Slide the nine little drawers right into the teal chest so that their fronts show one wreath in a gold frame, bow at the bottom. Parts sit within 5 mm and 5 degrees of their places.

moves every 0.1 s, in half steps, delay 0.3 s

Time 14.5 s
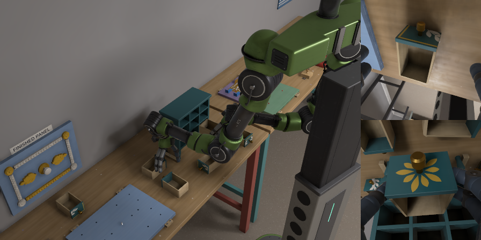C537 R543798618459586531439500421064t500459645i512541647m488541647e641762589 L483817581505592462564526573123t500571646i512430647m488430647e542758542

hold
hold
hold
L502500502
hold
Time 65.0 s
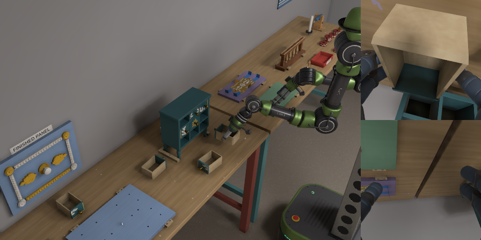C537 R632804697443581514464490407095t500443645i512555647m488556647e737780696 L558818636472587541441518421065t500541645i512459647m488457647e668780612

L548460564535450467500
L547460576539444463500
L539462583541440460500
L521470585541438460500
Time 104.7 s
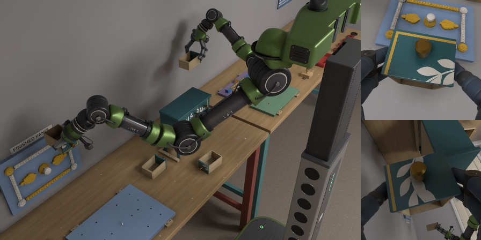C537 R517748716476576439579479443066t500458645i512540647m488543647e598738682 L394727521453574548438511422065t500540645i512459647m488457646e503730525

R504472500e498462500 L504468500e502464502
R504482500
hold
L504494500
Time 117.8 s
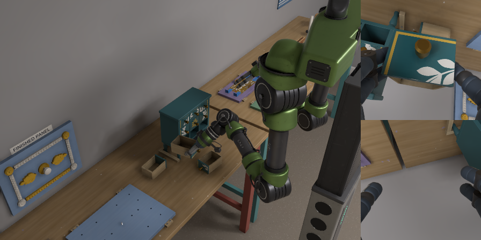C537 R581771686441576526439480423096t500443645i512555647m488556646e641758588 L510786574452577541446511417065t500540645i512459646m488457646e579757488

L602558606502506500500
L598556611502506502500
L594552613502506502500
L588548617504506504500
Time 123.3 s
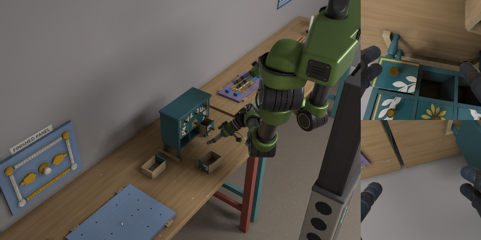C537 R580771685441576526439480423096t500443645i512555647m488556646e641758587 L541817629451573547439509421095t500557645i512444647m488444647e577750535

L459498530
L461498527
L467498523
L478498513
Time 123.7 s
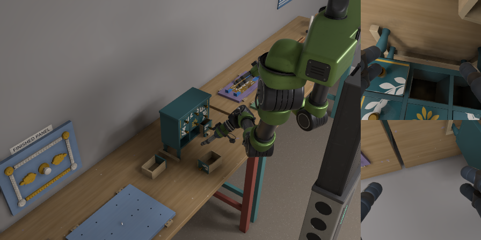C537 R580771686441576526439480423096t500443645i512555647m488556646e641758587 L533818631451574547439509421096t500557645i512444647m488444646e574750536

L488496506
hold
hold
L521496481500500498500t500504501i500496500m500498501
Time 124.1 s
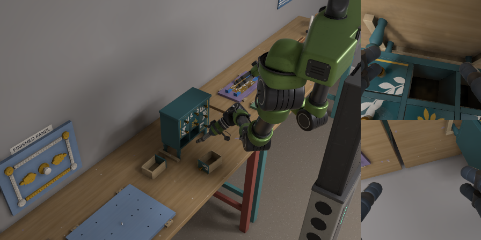C537 R580771686441576526439480423096t500443645i512555647m488556646e641758587 L528818635451574547439509421096t500557645i512444647m488443646e572747541

L543494464498502496500t500512500i500487500m500488500
L555494462494514490500t500512500i500487500m500487500
L547492472487528482500t500509500
L534492487483540477500t500504500m500497500
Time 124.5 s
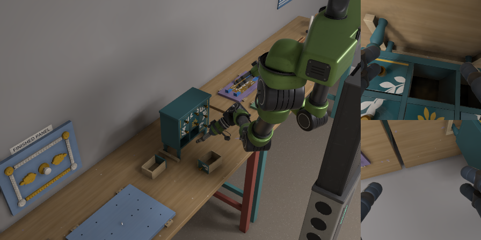C537 R580771686441576526439480423096t500443645i512555647m488556646e641758587 L529818634451574546439509421101t500560646i512442647m488441647e572747541

L522490495481546473500i500499500
L514490499479548471500
L510490498481550471500
L508490492483550471500
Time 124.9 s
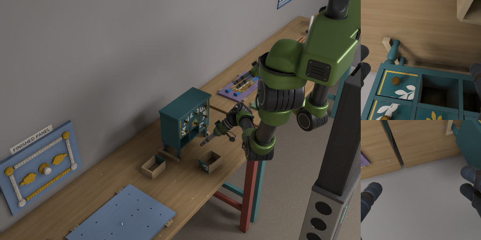C537 R580771685441576526439480423096t500443645i512555647m488556646e641758587 L538817630467582547428511432124t500571646i512430647m488430647e574751532

L505488486485552471500
L503484480489554472500
L501484474491554474500
L495486466495556476500
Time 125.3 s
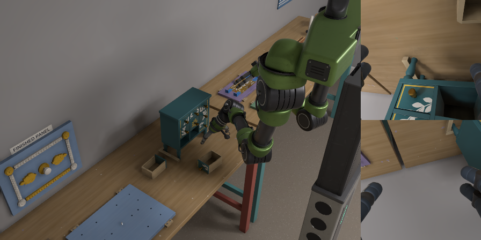C537 R580771686441576526439480423096t500443645i512555647m488556646e641758587 L540816630493590544415517451124t500571646i512430647m488430647e571752529

L490490458499558480500
L484494451505558486500
L480496445510558494500
L476500439512558502500
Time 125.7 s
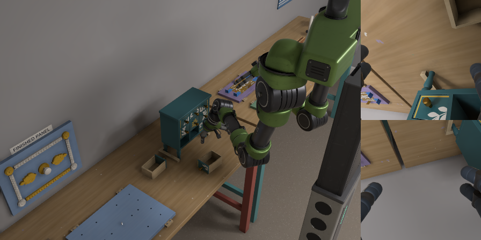C537 R580771686441576526439480423096t500443645i512555647m488556646e641758587 L541814626521591536407530478124t500571646i512430647m488430647e568753526

L474502435514558507500
L472508433515558513500
L468512433515556519500
L466516435513554526500
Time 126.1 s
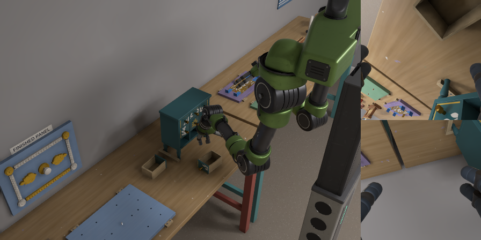C537 R580771686441576526439480423096t500443645i512555647m488556646e641758587 L538813616538588529408535517124t500571646i512430647m488430647e567755519

L462518437511550532500
L460518445511546534500
L460516451509540534500
L465514463507530528500
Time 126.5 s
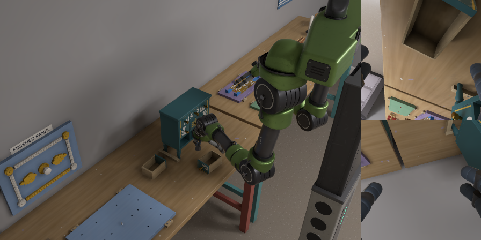C537 R580771686441576526439480423096t500443645i512555647m488556646e641758587 L532815605536590523416521549124t500571646i512430647m488430647e569757509

L471508475505520522500
L484504487503510514500
hold
L498500496500502502500
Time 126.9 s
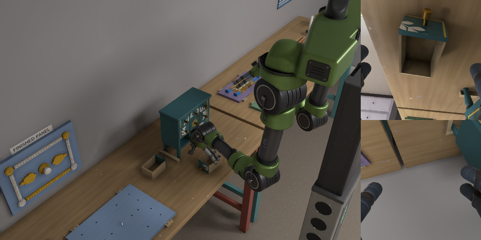C537 R580771685441576526439480423096t500443645i512555647m488556646e641758587 L526818598525594521426505567124t500571646i512430647m488430647e572758502

L500500498
hold
hold
L510522500t500492500i500508500m500508500
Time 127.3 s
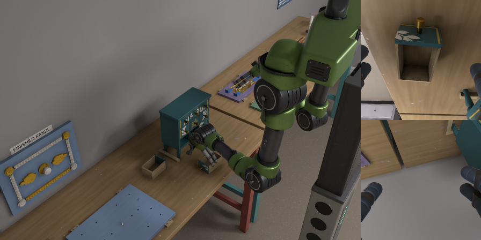C537 R580771686441576526439480423096t500443645i512555647m488556646e641758587 L523819596521596521429500570124t500571646i512430647m488430647e573758501

L516544501502502500500t500488500i500512500m500512500
L520566505t500489500i500511500m500511500
L518570509t500489500i500511500m500511500
L516560509t500489500i500511500m500511500
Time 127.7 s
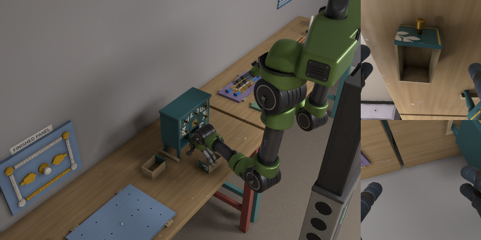C537 R580771686441576526439480423096t500443645i512555647m488556646e641758587 L524820596521596521429500570120t500569646i512432647m488432647e573758501

L510540508t500489500i500511500m500511500
L506520504t500489500i500511500m500511500
L502508500t500489500i500511500m500511500
Lt500489500i500511500m500511500
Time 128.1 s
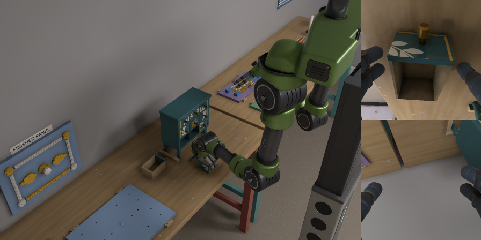C537 R580771686441576526439480423096t500443645i512555647m488556646e641758587 L527832598521595521430500571086t500552646i512449647m488449647e572758502

Lt500497500i500502500m500502500
Lt500489498i500508499m500508499
L502496498t500479496i500515498m500515498
L502478498t500476495i500518497m500519497
L502458498t500474494i500521496m500522496
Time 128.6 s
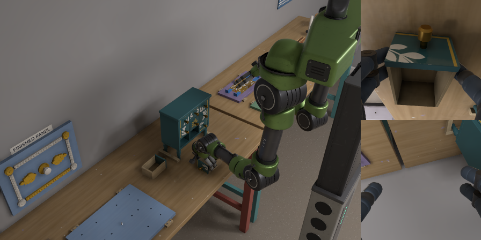C537 R580771686441576526439480423096t500443645i512555647m488556646e641758587 L527834598521595521430500571067t500543646i512459647m488459647e572758503

L500432498i500522496
L500418498500496500500
L500416500500482500500
L504428500500468498500
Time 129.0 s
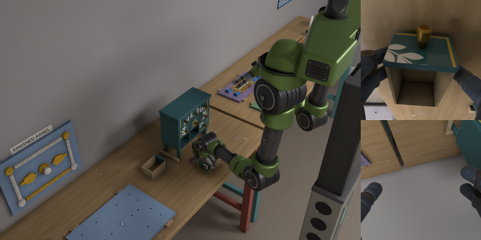C537 R580771686441576526439480423096t500443645i512555647m488556646e641758587 L527832598521595521430500571065t500540645i512459647m488459647e572758502

L504446500500454498500
L504460498502446498500
L504472498502442498500
L506480498502440498500
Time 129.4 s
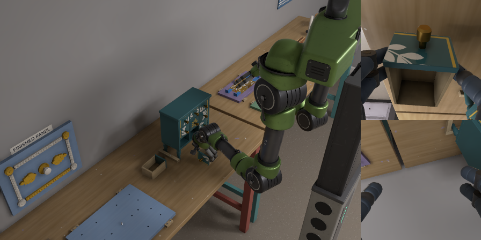C537 R580771686441576526439480423096t500443645i512555647m488556646e641758587 L527818598519595523424500565064t500540645i512459647m488459647e574758500

L508486498502440498500
L510490496502440498500
L512494496500440500500
L512498496500440500500
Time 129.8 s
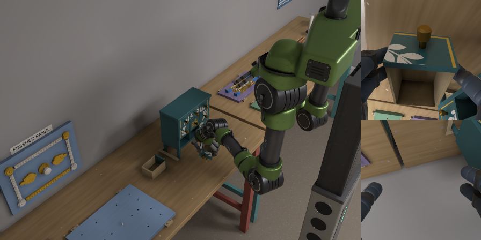C537 R580771686441576526439480423096t500443645i512555647m488556646e641758587 L528812599512595529407501536064t500540645i512459647m488459647e575758498

L514500495500440500500
L514500493500442500500
L514502495500442500500
L514502495500442500500
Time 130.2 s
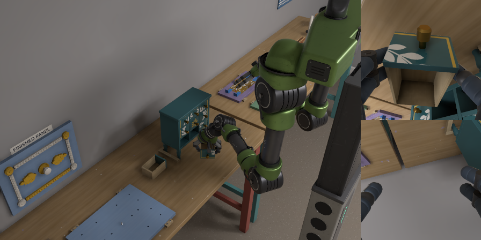C537 R580771686441576526439480423096t500443645i512555647m488556646e641758587 L529811598501595531400501501064t500540645i512459647m488459647e575758499

L514504495500440500500
L512502498500440500500
L506502502498440500500
L500502506498442500500
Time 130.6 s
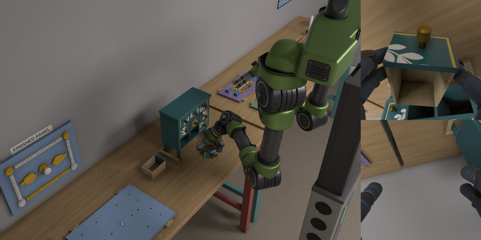C537 R580771686441576526439480423096t500443645i512555647m488556646e641758587 L531812598490595530406501466064t500540645i512459647m488459647e574758503

L489502514498448500500
L479500521500458502500
L473498525500472500500
L473498521500484500500
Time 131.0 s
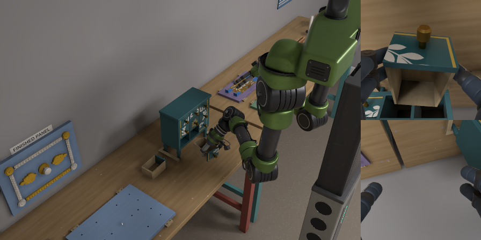C537 R580771686441576526439480423096t500443645i512555647m488556646e641758587 L532812598480595524424501435064t500540645i512459647m488459647e573757511

L480498513
hold
hold
hold
